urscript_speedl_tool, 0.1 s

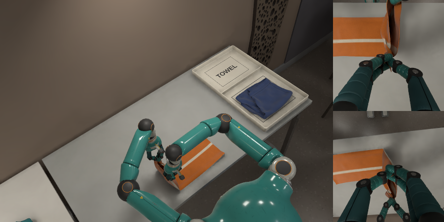R -70 1402 752, -7 99 8, -82 -1 -57, 0, tips 0 0 143, 12 2 145, -12 4 147. L -145 1407 856, 14 98 -12, -81 4 -59, 0, tips 0 6 145, 12 1 146, -12 -1 146. Base. Camera 2367, -6 77 63, 100 7 0

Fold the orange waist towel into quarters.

speedl(in_tool([-0.004, -0.060, -0.011, 0.00, 0.00, 0.00]), a=5) # right
rq_move(255) # right
set_thumb([0.000, 0.000, 0.000]) # right
set_index([0.000, 0.000, 0.000]) # right
set_middle([0.000, 0.000, 0.000]) # right
speedl(in_tool([0.000, -0.062, -0.008, -0.08, -0.02, 0.02]), a=5) # left
rq_move(255) # left
set_thumb([0.000, 0.000, 0.000]) # left
set_index([0.000, 0.000, 0.000]) # left
set_middle([0.000, 0.000, 0.000]) # left
set_base([0.000, 0.000, 0.00])
